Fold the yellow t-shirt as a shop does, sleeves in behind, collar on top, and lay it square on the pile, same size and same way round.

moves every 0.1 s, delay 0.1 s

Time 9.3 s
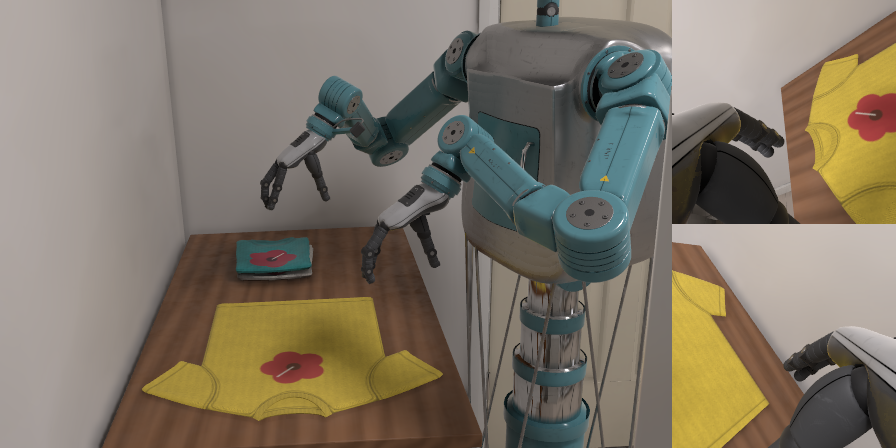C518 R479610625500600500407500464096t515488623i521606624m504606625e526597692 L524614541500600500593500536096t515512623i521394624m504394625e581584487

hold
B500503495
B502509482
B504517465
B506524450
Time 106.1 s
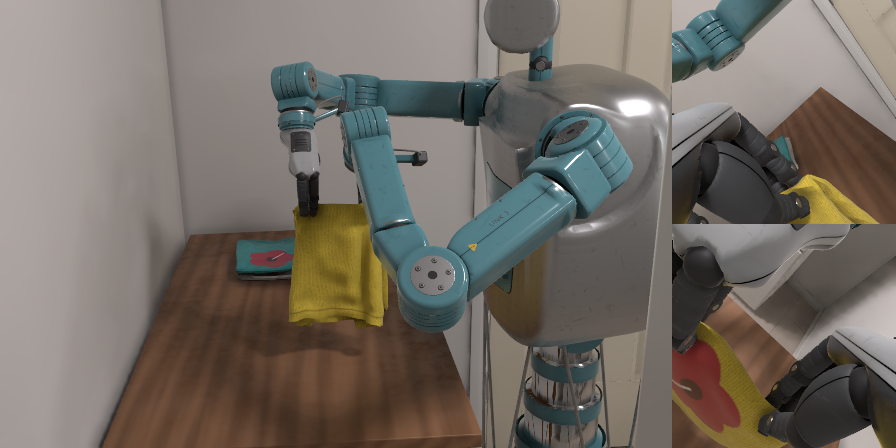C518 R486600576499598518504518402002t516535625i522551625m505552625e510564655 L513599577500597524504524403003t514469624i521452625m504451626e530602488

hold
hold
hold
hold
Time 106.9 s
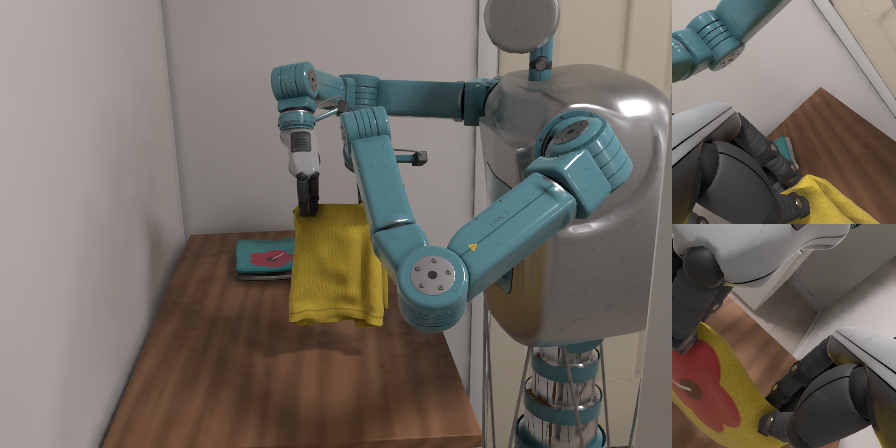C518 R486600576499598518504518402002t516535625i522551625m505552625e510564655 L513599577500597524504524403003t514469624i521452625m504451626e530602488

hold
hold
hold
B500498500
B502491498
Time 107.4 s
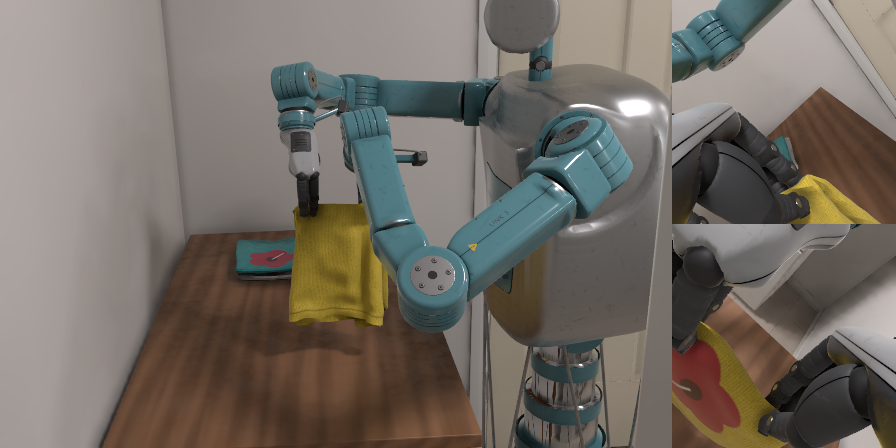C518 R486600576499598518504518402002t516535625i522551625m505552625e510564655 L513599577500597524504524403003t514469624i521452625m504451626e530602488

B505479494
B507466490
B509455487
B511447485
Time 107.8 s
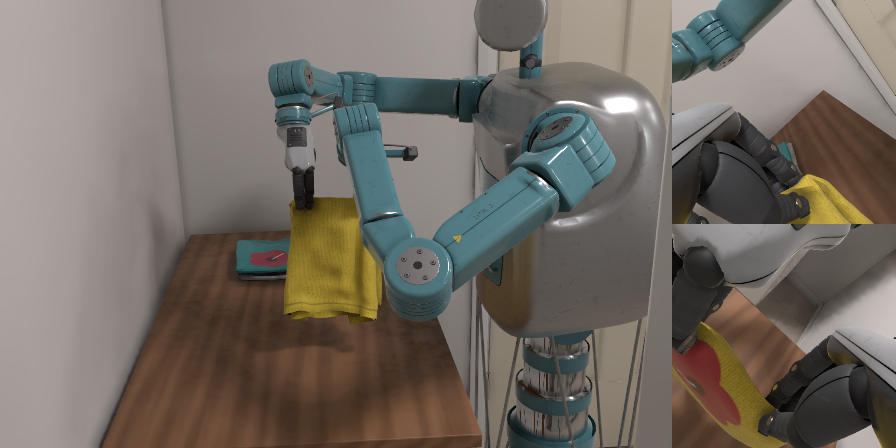C518 R483600590500598518502518402002t516535625i522551625m505552625e510564665 L510600590500597524502524403003t514469624i521452625m504451626e526602498

B512443484
B512443484
B511447485
B509454487
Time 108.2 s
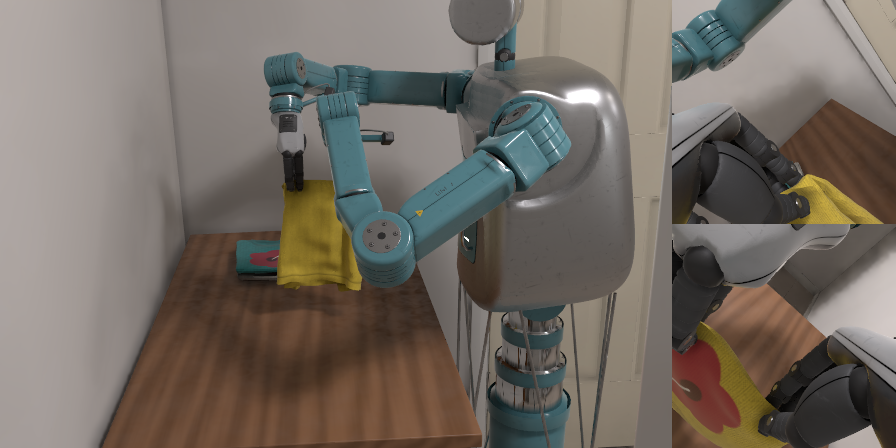C518 R478600622501598518497518402002t516535625i522551625m505552625e508564694 L505600620502597524497524403002t514469624i521452625m504451626e516602527

B507465489
B505477493
hold
hold
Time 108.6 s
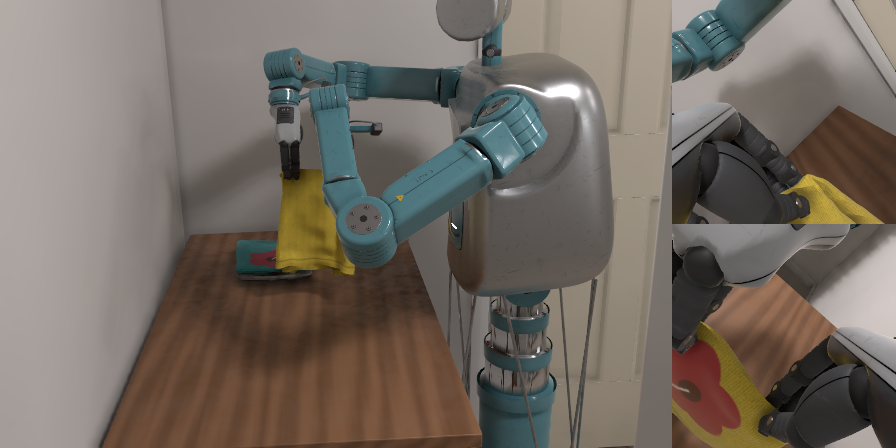C518 R476600640501598517494517402002t516535625i522551625m505553625e508564714 L503600637502597523494523403002t514469624i521452625m504451626e511602547

R501500497501500500500
hold
R499500502
hold
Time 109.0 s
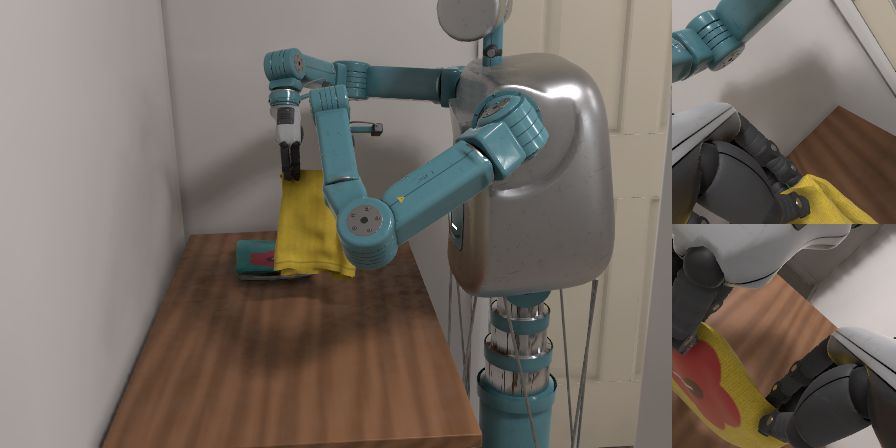C518 R476600638501598518494518402002t516535625i522551625m505552625e508564713 L503599636502597524495524403002t514469624i521452625m504451626e511602546

hold
hold
hold
hold
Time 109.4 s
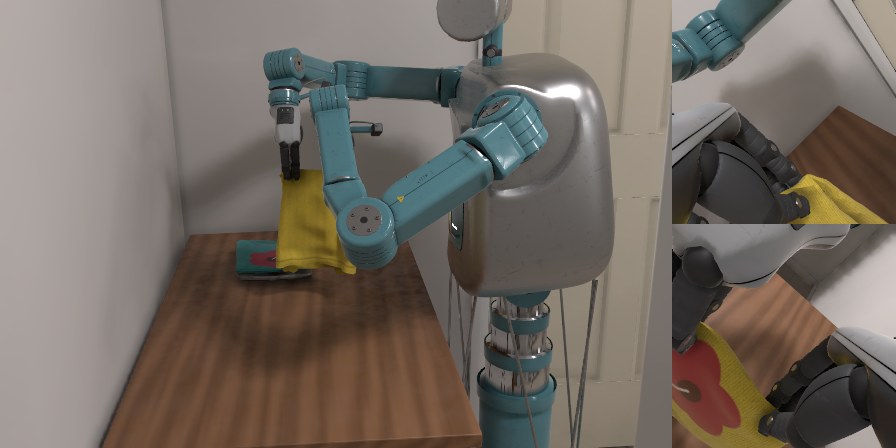C518 R476600638501598518494518402002t516535625i522551625m505553625e508564713 L503599636502597524495524403002t514469624i521452625m504451626e511602546

hold
hold
hold
hold
